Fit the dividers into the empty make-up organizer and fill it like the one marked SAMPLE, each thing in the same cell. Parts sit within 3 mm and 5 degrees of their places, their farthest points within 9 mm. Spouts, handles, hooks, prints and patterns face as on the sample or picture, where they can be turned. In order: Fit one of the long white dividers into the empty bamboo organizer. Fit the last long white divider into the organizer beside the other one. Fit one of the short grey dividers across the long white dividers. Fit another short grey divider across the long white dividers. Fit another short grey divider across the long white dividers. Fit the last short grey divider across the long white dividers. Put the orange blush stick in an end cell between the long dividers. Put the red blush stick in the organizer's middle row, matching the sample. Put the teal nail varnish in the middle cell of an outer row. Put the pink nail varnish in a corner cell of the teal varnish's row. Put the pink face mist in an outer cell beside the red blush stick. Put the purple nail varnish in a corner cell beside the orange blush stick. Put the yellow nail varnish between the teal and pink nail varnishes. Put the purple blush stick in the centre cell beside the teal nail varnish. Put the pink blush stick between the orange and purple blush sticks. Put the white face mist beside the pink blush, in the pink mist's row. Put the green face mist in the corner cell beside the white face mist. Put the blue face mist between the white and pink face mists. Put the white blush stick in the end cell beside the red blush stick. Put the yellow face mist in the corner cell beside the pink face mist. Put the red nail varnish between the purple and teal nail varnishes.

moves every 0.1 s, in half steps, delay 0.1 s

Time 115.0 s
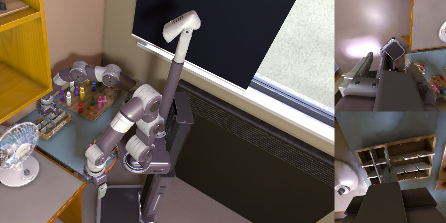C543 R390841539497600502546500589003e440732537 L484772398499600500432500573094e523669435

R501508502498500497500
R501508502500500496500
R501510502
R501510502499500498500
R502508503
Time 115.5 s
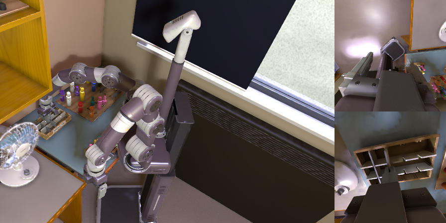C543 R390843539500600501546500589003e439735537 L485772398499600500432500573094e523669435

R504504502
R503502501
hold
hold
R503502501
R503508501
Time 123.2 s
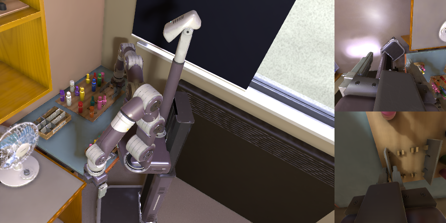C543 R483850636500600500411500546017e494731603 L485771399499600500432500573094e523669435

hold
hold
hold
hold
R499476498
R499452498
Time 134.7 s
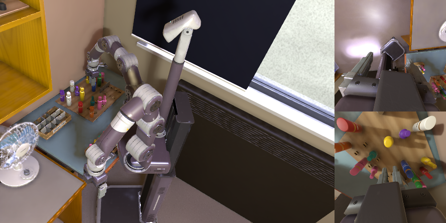C543 R442823623500600500437500577017e473714587 L485771399499600500432499573094e523669435

R570518600502454499500
R563534588502460499500
R543558560502472499500
R523574533502484499500
R510568512
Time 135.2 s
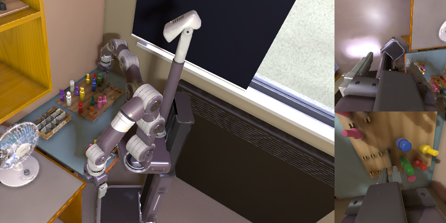C543 R458831646500600499413500549017e482727600 L485771399499600500432499573094e523669435

R505550504
R502526499503500501500
hold
hold
hold
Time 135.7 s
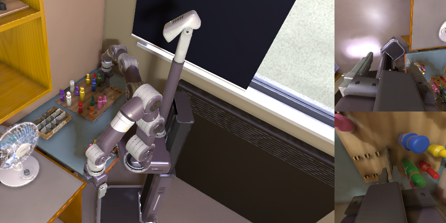C543 R459842648500600500412500547017e482737602 L485771399499600500432500573094e523669435

hold
hold
hold
R501498497
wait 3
R500510500
R500520500500498500500
R500524500
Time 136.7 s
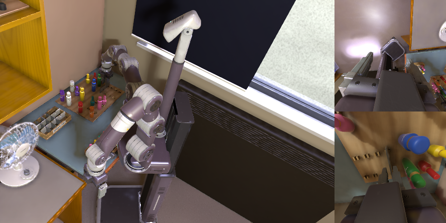C543 R459843648500600500412500547017e482738602 L485771399499600500432500573094e523669435

R500520500
R501512497
hold
hold
R502498499500500500483
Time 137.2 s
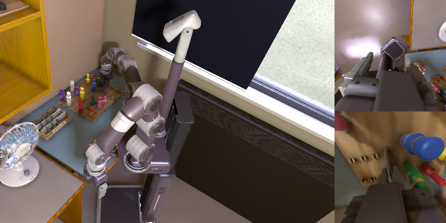C543 R459847648500600500411500546017e482742603 L485771399499600500432500573094e523669435

hold
hold
hold
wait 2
R502478499
R502452499
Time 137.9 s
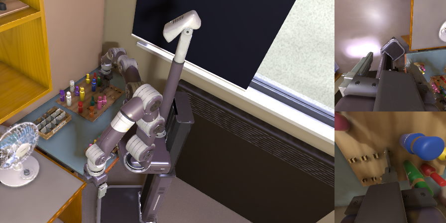C543 R459847648500600500411500546003e482742603 L485771399499600500432500573094e523669435

R501420497
R497396492500502500500
R487382475500510500500
R473388453500522500500
R453418426497536499500
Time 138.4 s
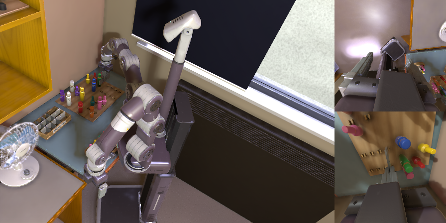C543 R457823645500600501414499550003e483723599 L485771399499600500432500573094e523669435

R436452403497546499500
R426476391498554501500
R425492384498556501500
R425498384498556501500
R425498384498556501500
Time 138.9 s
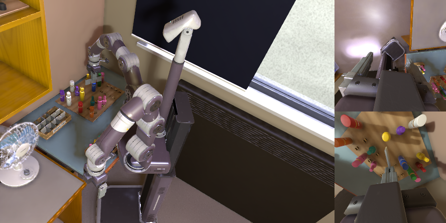C543 R440814619501600501444499583003e474708584 L485771399499600500432500573094e523669435

R426498386497556502500
R425500384498556504500
R425500384499556503500
R427500385499556503500
R426500386499556506500
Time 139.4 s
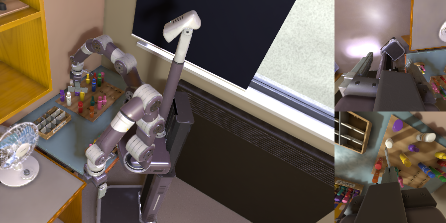C543 R420814590500600501491499600003e463705567 L485771399499600500432500573094e523669435

R424502387499556510500
R426514391500554512500
R434530400499550510500
R450556425498538508500
R467574448499524506500
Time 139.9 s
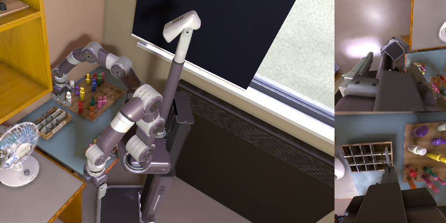C543 R404817565495600503534498594003e453709551 L485772398499600500432500573094e523669435

R483568473498512504500
R495550489
R502528499
hold
hold
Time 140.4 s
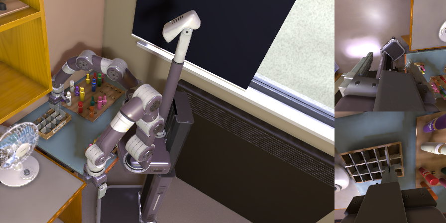C543 R399832558493600503545500589003e447721548 L485771399499600500432500573094e523669435

hold
R502504499
R503512501
R504516500
R503514501
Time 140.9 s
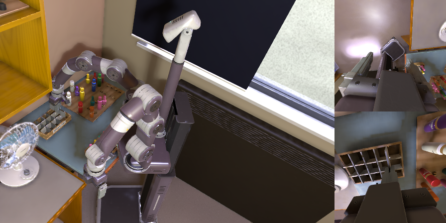C543 R399834558494600503545500589003e446722548 L485772398499600500432500573094e523669435

hold
hold
R502500499
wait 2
R500504500
R500510500
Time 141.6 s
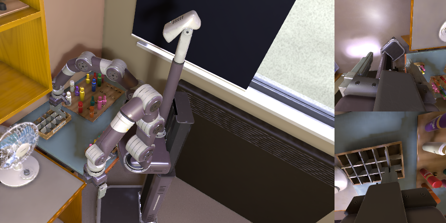C543 R399836558494600503545500589003e446723548 L485772398499600500432500573094e523669435

R500510500
R500508500
R500508500
hold
R503504498
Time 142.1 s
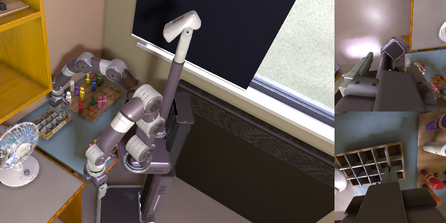C543 R399838558494600503545500589003e445725548 L485772398499600500432500573094e523669435

R504504500
R504506500499500498500
R503506498497500495500
R503508498497500495500
R503508501497500495500
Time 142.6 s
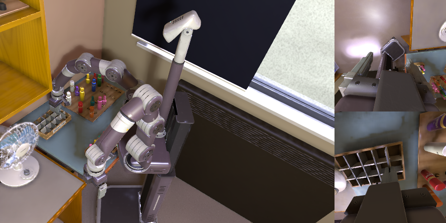C543 R399838558495600502545500589003e445726549 L485772398499600500432500573094e523669435

R503508501498500497500
R504498500499500498500
hold
hold
hold
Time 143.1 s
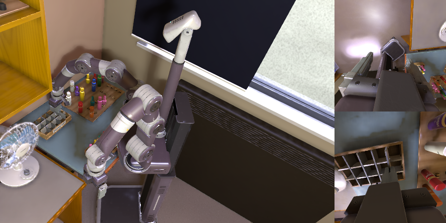C543 R399839558496600502545500589003e445727549 L484772398499600500432500573094e523669435

hold
hold
R503500498498500497500
R503500498497500495500
R504502500498500494500
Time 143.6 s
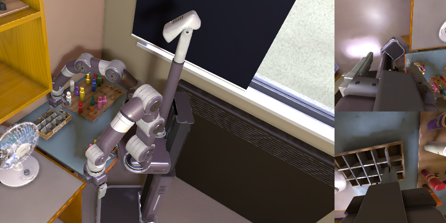C543 R399839558496600501546500589003e445727549 L485772398499600500432500573094e523669435

R504506500497500492500
R504508500495500492500
R503512501495500492500
R503514501496500490500
R500500500500500500500
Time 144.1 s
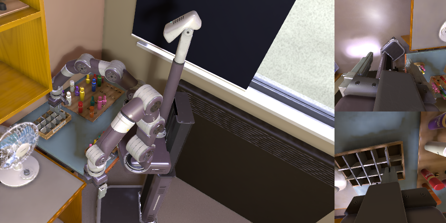C543 R399839558499600500546500589003e444728549 L485772398499600500432499573094e523669435

hold
hold
hold
hold
hold
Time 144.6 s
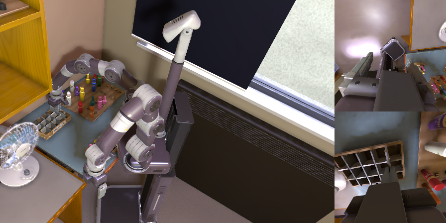C543 R399839558499600500545500589003e444728549 L484772399499600500432500573094e523669435

R501486502
R501476502
R500470500502500503500
R502472499503500505500
R502482499
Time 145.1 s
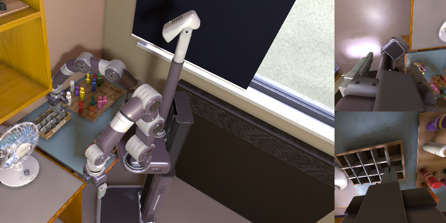C543 R399836559499600500545500589003e445725549 L484772399499600500432500573094e523669435

hold
hold
hold
hold
R503502501500498504500
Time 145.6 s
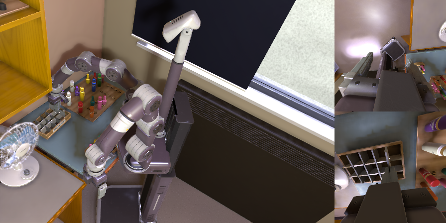C543 R398834559497600501545500589003e445723549 L484772399499600500432500573094e523669435

R503508501503498508500
R502506499
hold
hold
R502494499
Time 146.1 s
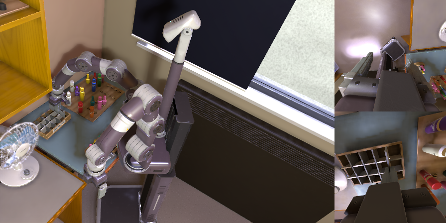C543 R399836559494600503544501590003e446724549 L485771399499600500432500573094e523669435

hold
R502496499501500502500
hold
R503496501
R502494503498498501500
hold
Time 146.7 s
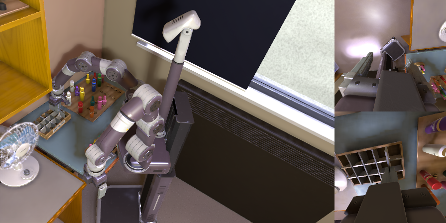C543 R398836559493600503544500590003e446724548 L485771399499600500432500573094e523669435

R502496503501498502500
R503496501
hold
hold
hold
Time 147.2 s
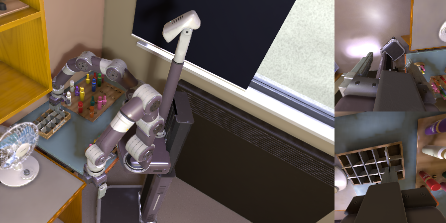C543 R398836559492600503543501590003e446723549 L485772399499600500432500573094e523669435

hold
hold
R504496500
hold
hold
hold
R501494502
R502492503
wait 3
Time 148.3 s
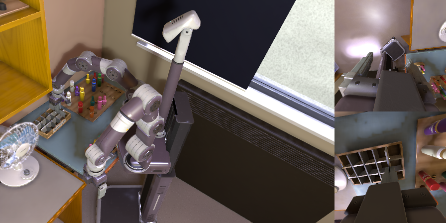C543 R399835560492600503543501590003e446723549 L484772399499600500432500573094e523669435

R501494502502498499500
R502494503
hold
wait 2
R501494502500498500500
R502494503
